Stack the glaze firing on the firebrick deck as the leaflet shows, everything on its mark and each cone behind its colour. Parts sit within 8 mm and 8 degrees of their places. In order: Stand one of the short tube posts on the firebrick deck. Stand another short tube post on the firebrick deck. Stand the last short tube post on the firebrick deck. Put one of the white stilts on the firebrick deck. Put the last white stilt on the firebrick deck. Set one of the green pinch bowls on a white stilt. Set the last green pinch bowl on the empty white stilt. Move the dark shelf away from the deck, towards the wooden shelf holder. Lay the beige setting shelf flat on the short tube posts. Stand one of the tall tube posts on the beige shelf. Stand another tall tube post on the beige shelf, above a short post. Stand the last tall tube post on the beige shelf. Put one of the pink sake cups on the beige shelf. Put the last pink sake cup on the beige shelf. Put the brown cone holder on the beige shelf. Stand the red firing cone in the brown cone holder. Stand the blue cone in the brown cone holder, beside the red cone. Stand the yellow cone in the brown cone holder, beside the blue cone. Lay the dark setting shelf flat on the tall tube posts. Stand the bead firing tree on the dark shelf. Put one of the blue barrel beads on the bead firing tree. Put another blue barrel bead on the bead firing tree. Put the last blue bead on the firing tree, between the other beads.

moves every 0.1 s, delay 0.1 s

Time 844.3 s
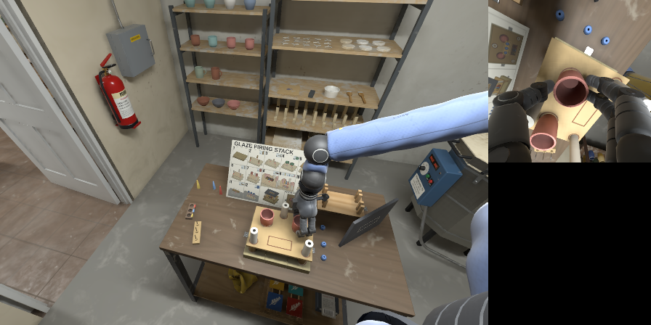C543 R552689366500600500515500401055t500461676i515539678m485538678e645552353

hold
hold
R499488499t500499500
R498476499
R494466499500499500500
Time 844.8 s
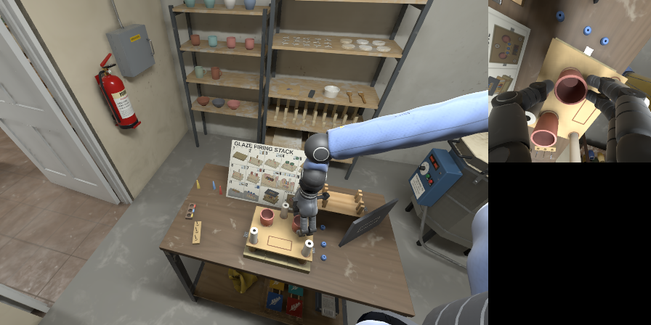C543 R552686366500600500515500401057t500459676i515540678m485539678e645552352

R487462501500496499500
R473469506500492499500e481482516
R460479510500487499500e467483527
R453491513499485499500
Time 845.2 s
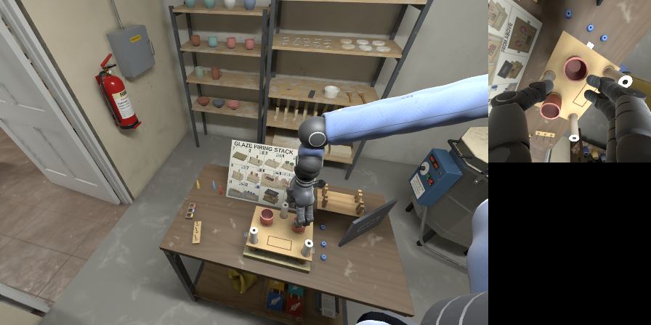C543 R544673368500600500524500403058t500459676i515540678m485539678e642545355

R451500513499486500500
R451505514500486500500
R452506513500485500500e454501527
R452506513500485501500
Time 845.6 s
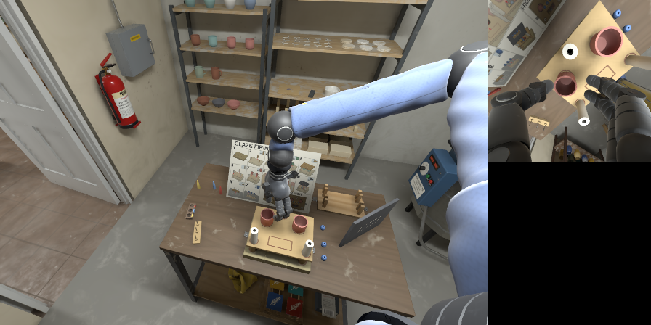C543 R524674374501600499545499410058t500459676i515540678m485539678e622543368

R451506513501486501500
R452508513501486501500
R452509514500485501500e453506517
R454512514500485500500
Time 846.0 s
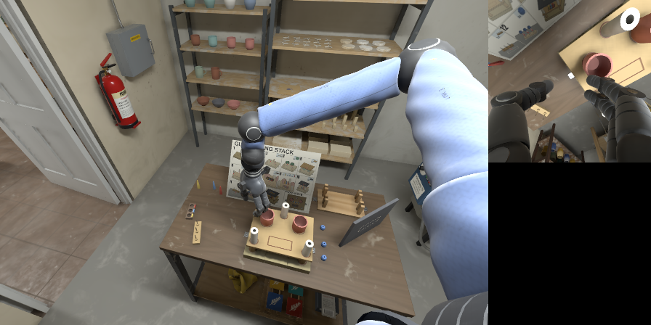C543 R504677381501600499563499422058t500459676i515540678m485539678e601544379

R454514513501485501500
R454515512501486501500
R455515512501486501500
R455515513500485501500e454510507
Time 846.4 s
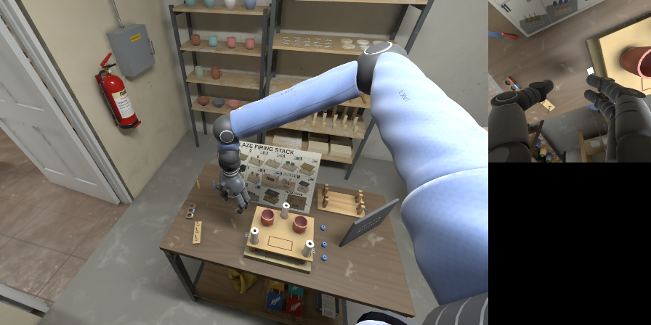C543 R485684387501600499579499438058t500459676i515540678m485539678e580548384

R456515513500485501500
R455515513501486501500
R455514513501486501500
R455516512501485500500
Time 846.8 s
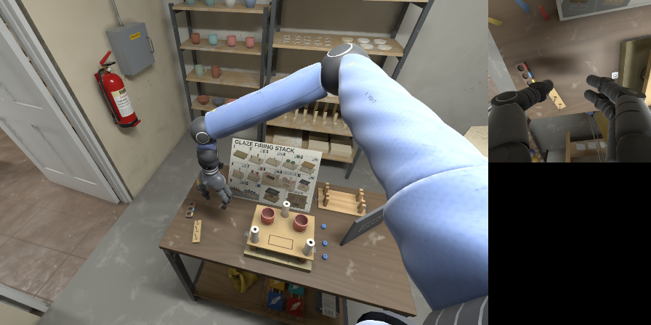C543 R466689393501600499590499457058t500459676i515540678m485539678e560549387

R454516512501485501500
R455517512501486501500e452511496
R457518512501486501500
R461518511501487501500
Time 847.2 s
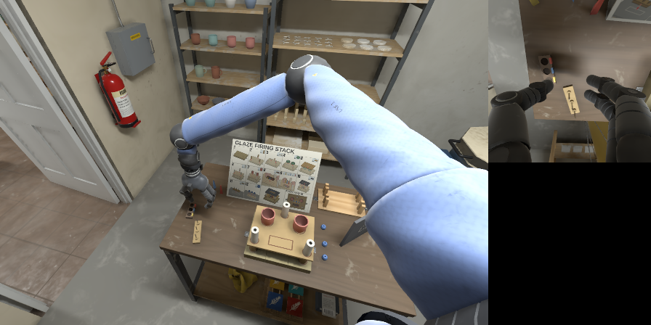C543 R447698400501600499598499478058t500459676i515540678m485539678e539556386

R469522508501489500500
R480520506501493500500
R490518502501497501500
R497511499
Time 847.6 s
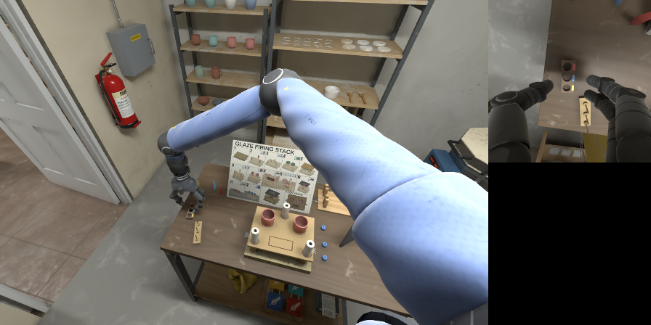C543 R436708404501600499600499492058t500459676i515540678m485539678e523562383

hold
hold
R499499499
R499500499t500504500i500496500m500496500
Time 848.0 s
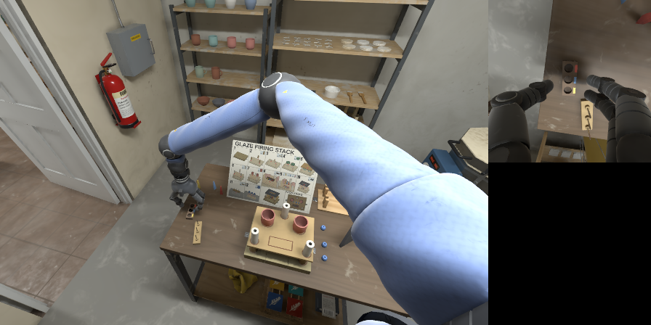C543 R435710404500600500600500492058t500459676i515540678m485539678e522564383

R499507499500499500500i500495500m500495500
R500514498t500505500m500495500
R500518497500499500500t500502500i500498500m500498500
R500517498t500510498i500493499m500493499
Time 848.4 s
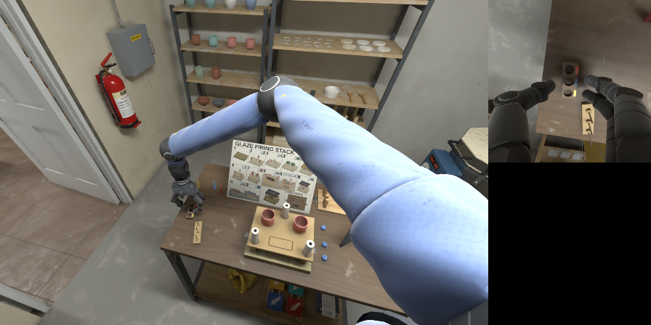C543 R435714404500600500600500493049t500463676i515535678m485535678e521567383

R500513499t500502500i500498500m500498500
R500509499t500508499i500493499m500493499
R500505498t500497501i500502500m500502500
Rt500497501
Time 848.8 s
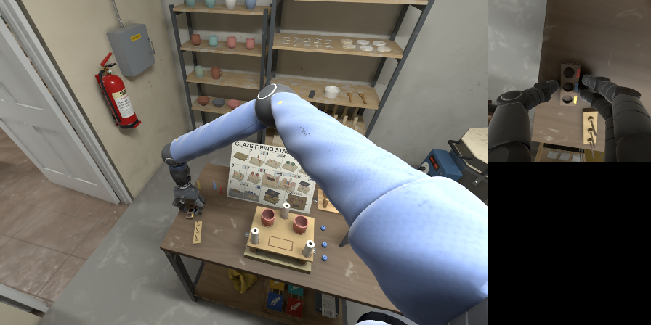C543 R435720404500600500600500494039t500469676i515531677m485530677e520571382

Rt500495501i500504501m500504501
R499500499t500495501
Rt500502501i500498501m500497501
Ri500496500m500496500
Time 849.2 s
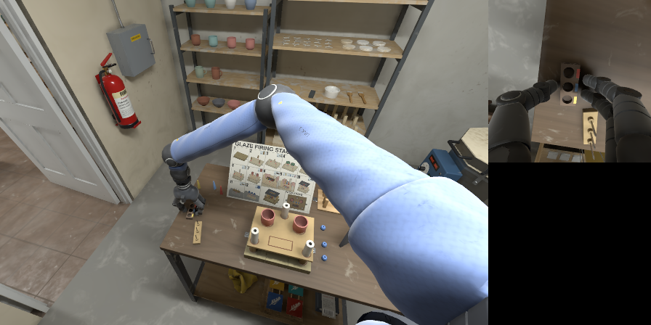C543 R435720404500600500600500493044t500466676i515533678m485533678e520571382

Rt500504500m500495500
Rt500505500i500495500m500495500
Rt500505500i500496500m500495500
Rt500505500i500496500m500495500
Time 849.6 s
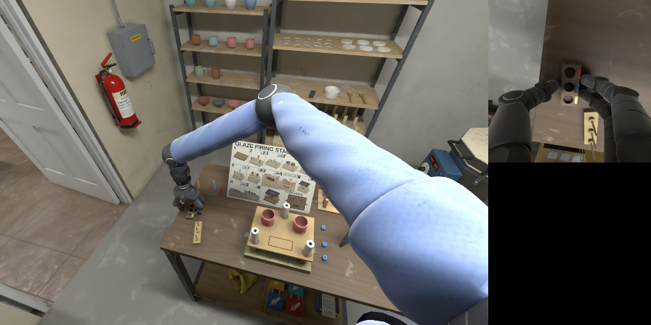C543 R435720404500600500600500494036t500469677i515529678m485528678e520571382

Rt500506500i500495500m500495500
Rt500506500m500495500
Rt500506500i500496500m500499500
Rt500505498i500497499m500496499
Rt500514495i500490497m500489496
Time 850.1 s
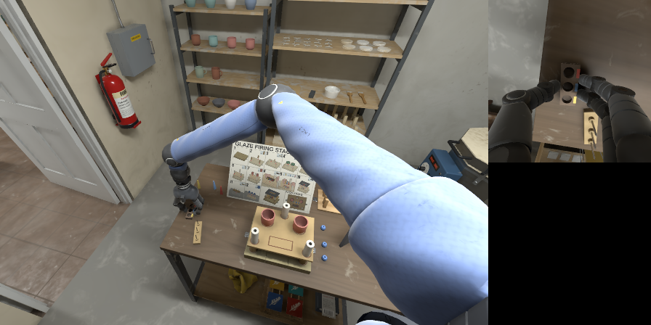C543 R435720404499600500600501494029t500473678i515525678m485524679e521571382

Rt500523490i500484494m500482493
Rt500525490i500482494m500481493
Rm500481493
Ri500482494
hold
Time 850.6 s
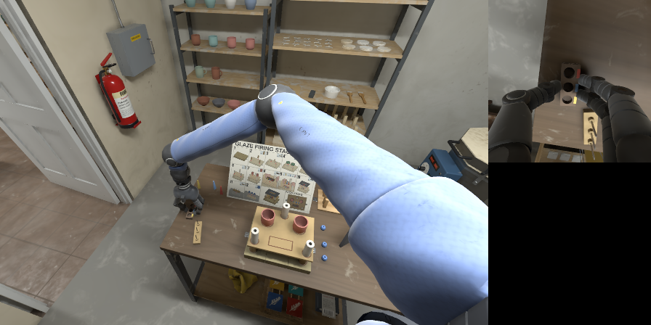C543 R435720404500600500600500494026t500475676i515523678m485523678e520571382

hold
R500493499
R501485498
R507475496500504500500
R515471492500508500500
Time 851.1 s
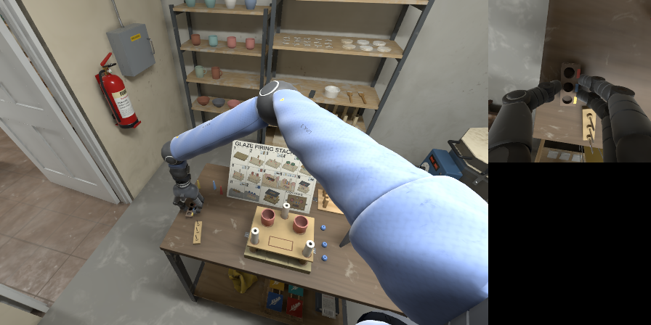C543 R435716403500600500600500493026t500475676i515523678m485523678e521569382

R524471489500512500500
R531475486500515499500
R535478484500517499500
R533480484500517500500e538489504
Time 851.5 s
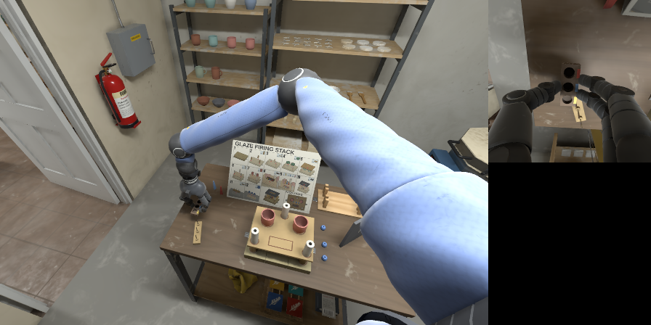C543 R447705398500600501596501474026t500475676i515523678m485523678e535563386

R534481484499518499500e536492503
R534481483499518499500e537494501
R534481483499517499500e539494500
R535480484500517500500e539493499
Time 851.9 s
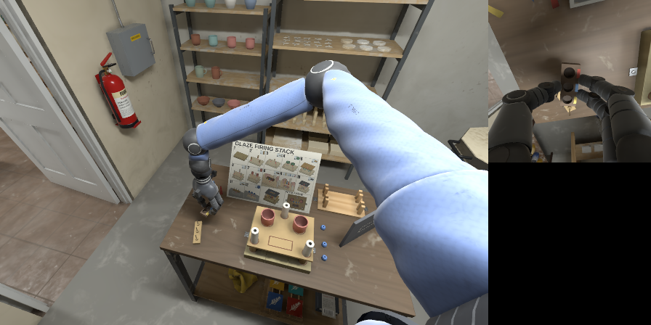C543 R462698391500600501586501449026t500475676i515523678m485523678e552560387

R535483482499518499500e538497498
R535480484499518499500e537494497
R534482483499518499500
R534481483500517499500
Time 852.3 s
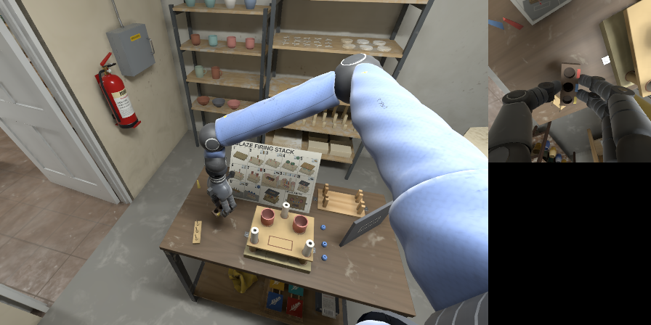C543 R477688384500600501570501428026t500475676i515523678m485523678e569554386

R535481483500517499500
R534482483499517500500
R534482483499517500500
R535483483499518499500
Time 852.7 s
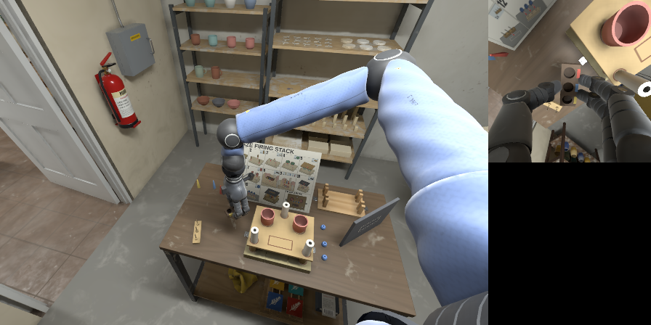C543 R492680377499600501549501413026t500475676i515523678m485523678e586551383

R536485483500518499500e537491488
R537488484500518499500e538491487
R536492483499517499500
R537496481499517499500
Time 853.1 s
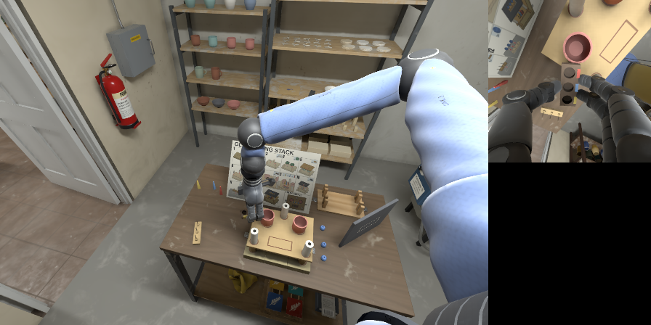C543 R507678370500600501523501403026t500475676i515523678m485523678e603551378

R536500478500517500500
R534502476500518500500
R531509472500517500500e532509483
R527516469500516499500e526513486
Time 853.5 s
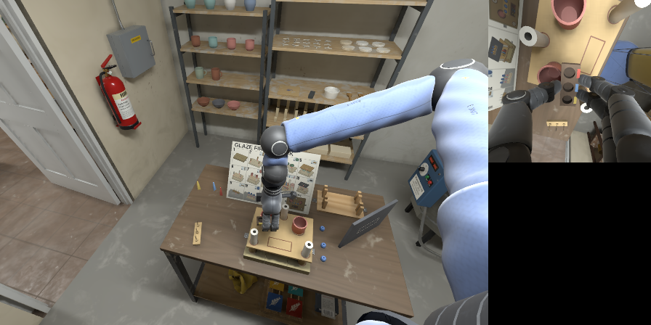C543 R523679361499600501497501400026t500475676i515523678m485523678e619552371

R521521471500514499500e521519488
R515523478500511500500e518519489
R510524485499507500500e510517492
R505519492
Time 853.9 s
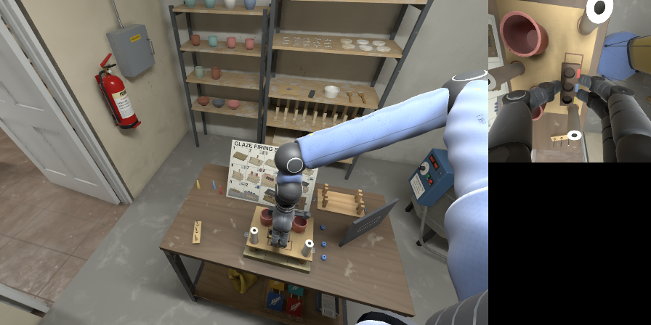C543 R531686351499600500478500402026t500475676i515523678m485523678e627557366

R501510496500501500500
R500503497
hold
hold
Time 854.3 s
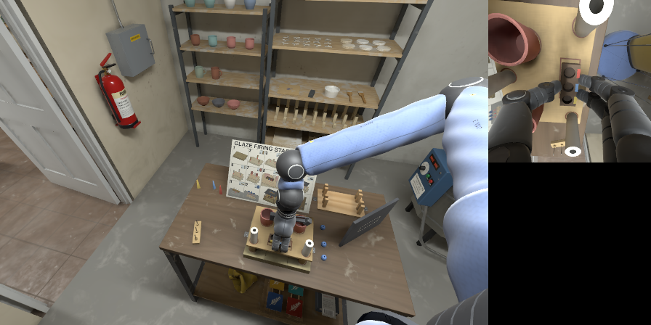C543 R532691349500600500476500403026t500475676i515523678m485523678e627560366

hold
hold
R498498500
hold
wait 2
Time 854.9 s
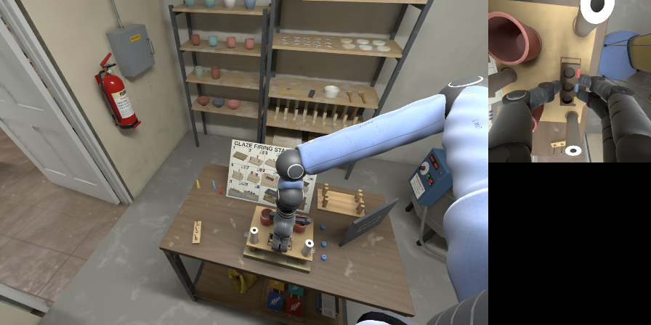C543 R532690350499600500476500403026t500475676i515523678m485523678e627560366

R500500498
R500502498
R501504498
R500504498t500522491i500481493
R499504499
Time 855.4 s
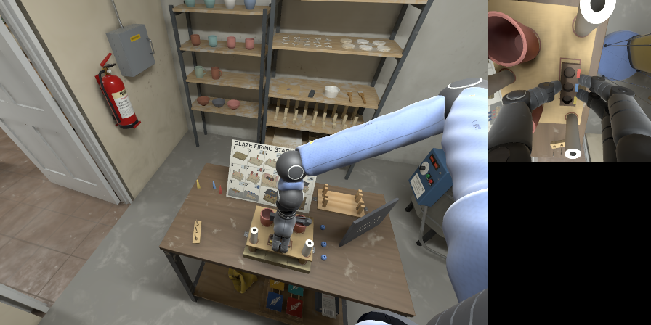C543 R532692349500600500477500403026t500475676i515523678m485523678e627561366

R499503499
R499502499
R499501498
R499501498
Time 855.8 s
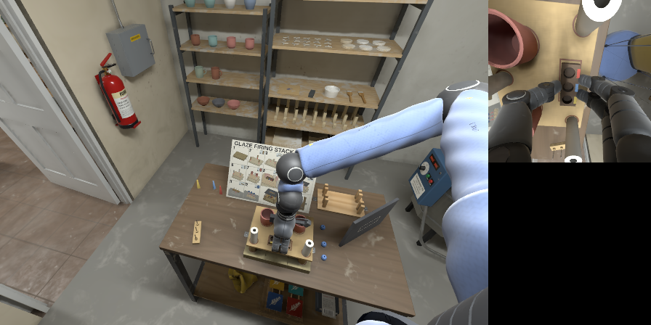C543 R532694350500600500477500403026t500475676i515523678m485523678e627562365

R499501498
R499498499
hold
hold
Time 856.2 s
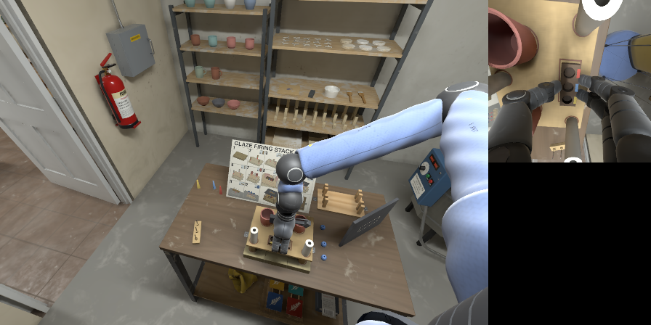C543 R532694350499600500477500403026t500475676i515523677m485523678e627563366

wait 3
R500499498t500520493i500483494m500483494
Rt500509497i500492498m500492498
Rt500499500i500501500m500501500
R499499499t500498500i500502500m500502500
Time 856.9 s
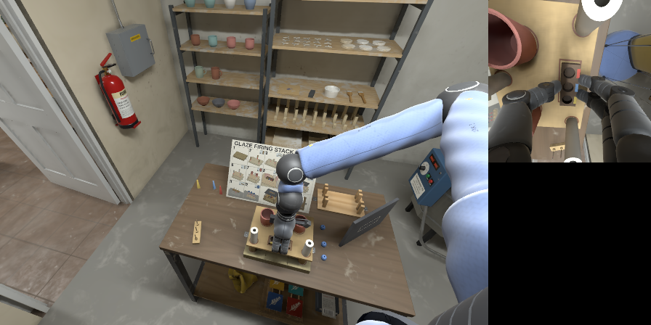C543 R532694349499600500477500403026t500474676i515523678m485523678e627563365

Rt500498500i500503500m500503500
Rt500497500i500504500m500504500
Rt500495500i500505500m500507500
Rt500494500i500505500m500508500
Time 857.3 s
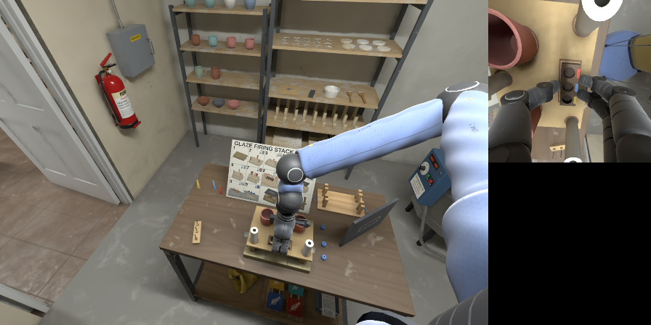C543 R532694349499600500476500403032t500472676i515526678m485526678e627563365

Rt500494500i500504500m500507500
Rt500497500i500503500m500505500
Rt500501500i500503500
Ri500500501m500501500
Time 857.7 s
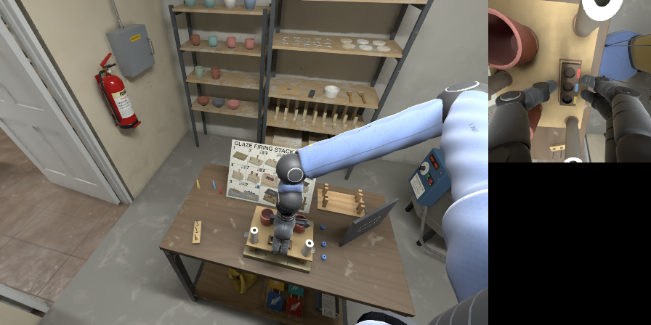C543 R532694349499600500477500403045t500465676i515531678m485533678e627563365

Rt500506499i500496500m500496500
Rt500510498i500491499m500491499
Rt500499500i500501500m500498500
Rt500499501i500499500m500500501
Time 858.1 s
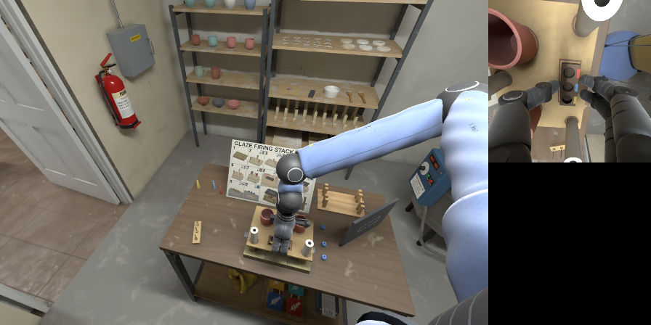C543 R532694349500600500476500403033t500472675i515527677m485529677e627563365

R499491499t500502502i500497501m500497501
R498481500t500505501i500496501m500491501
R493473506i500496500m500495500
R486468514500498499500t500505500i500495500m500494500
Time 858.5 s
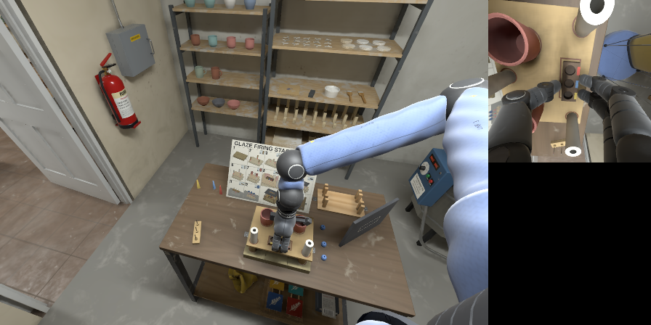C543 R532689350499600500476500403029t500474677i515525678m485525678e628561365

R478468522500497499500t500508497i500494498m500495498e484477511
R471472531500496499500t500502500i500499500m500499500
R467482536500495500500t500505499i500497499m500496499
R465492539500495500500t500498501i500501501m500501501
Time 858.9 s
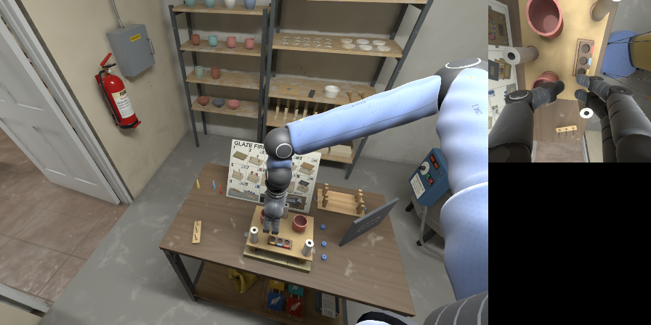C543 R522677361500600500481500402019t500479676i515521677m485521678e621552370

R465499540500495500500t500503499i500497499m500497499e467496516
R465504539500495500500t500498501i500500501m500501501
R466507539501495500500
R467510539501495500500
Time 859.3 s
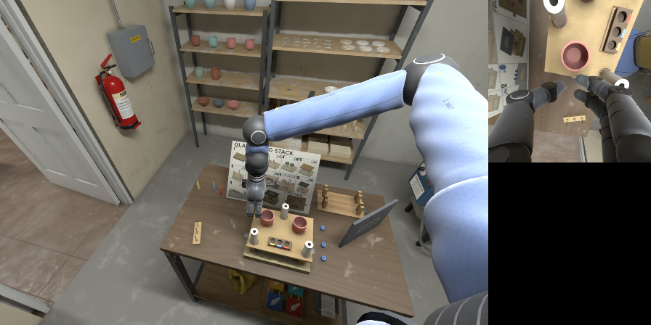C543 R507680379500600499489499401018t500480676i515520678m485520678e606551377

R467510539501495501500
R468511539501495501500e467506511
R468511540501495500500
R467511540501495500500
